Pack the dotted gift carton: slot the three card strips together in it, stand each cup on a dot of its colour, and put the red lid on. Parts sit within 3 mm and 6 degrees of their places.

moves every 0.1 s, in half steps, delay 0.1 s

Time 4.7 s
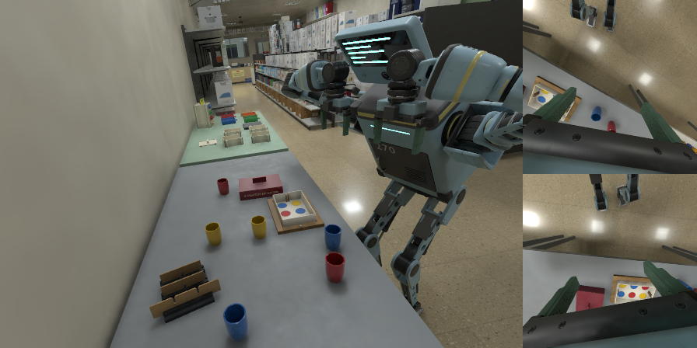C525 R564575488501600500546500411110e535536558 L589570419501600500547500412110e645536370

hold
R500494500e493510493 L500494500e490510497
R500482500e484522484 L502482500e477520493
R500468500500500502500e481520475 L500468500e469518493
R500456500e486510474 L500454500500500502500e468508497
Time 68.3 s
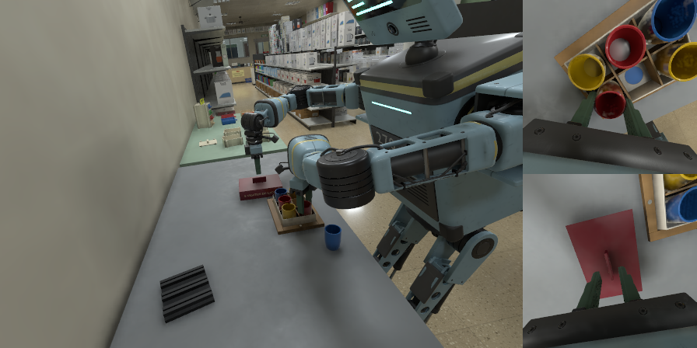C525 R486614495500600500509500400030e542548547 L526624433500600500559500580055e535557357

hold
hold
L500498500
L500484500
L502466498
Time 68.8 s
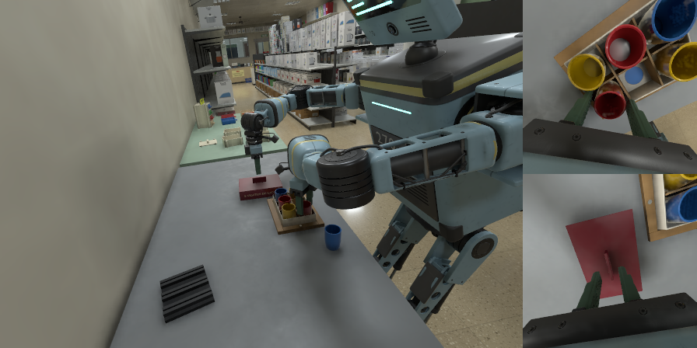C525 R486614495500600500509500400030e542548548 L526623433500600500559500580058e535556357

L507454483
L515452466500500500510
L525468443
L532488424
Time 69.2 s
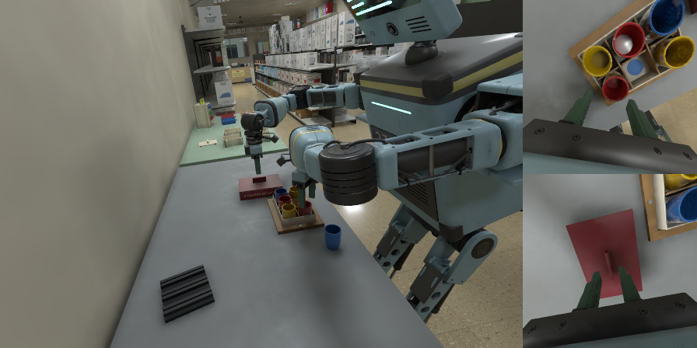C525 R486614495500600500509500400030e542548548 L529614426499600500559500580068e535551349

L537500413e519490414
L538502409
L537502415
L534502422
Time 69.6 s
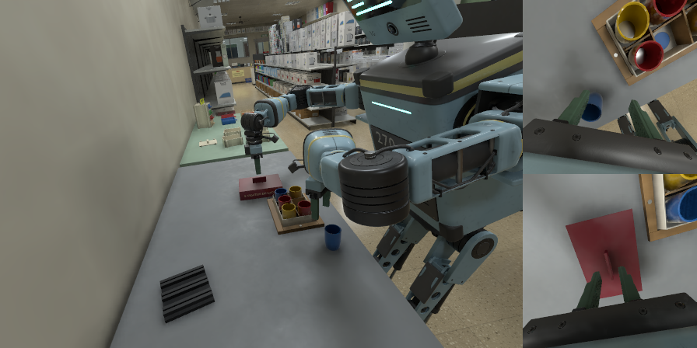C525 R486614495500600500509500400030e542548547 L537614407499600501559500580068e540550330

L527502443
L515500464
L507500483
L503500494
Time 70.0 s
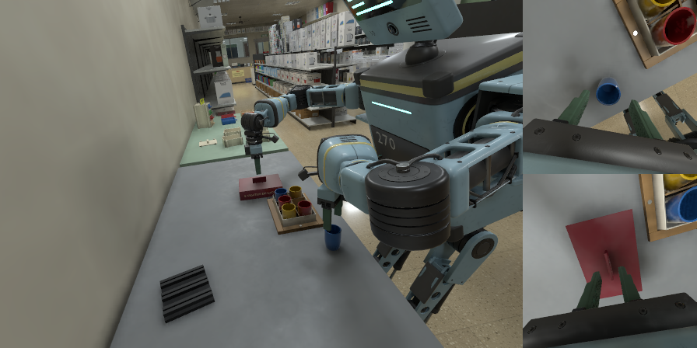C525 R486614495500600500509500400030e542548548 L541614398500600501559500580068e545550321

hold
hold
L498512500
L498524500
L500536500
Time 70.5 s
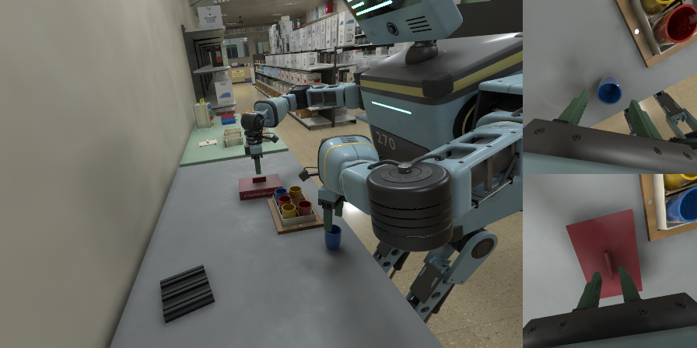C525 R486614495500600500509500400030e542548547 L541616398500600500559500580068e545551321

L500542500
L500536500
L500526500500500500475
L500514500
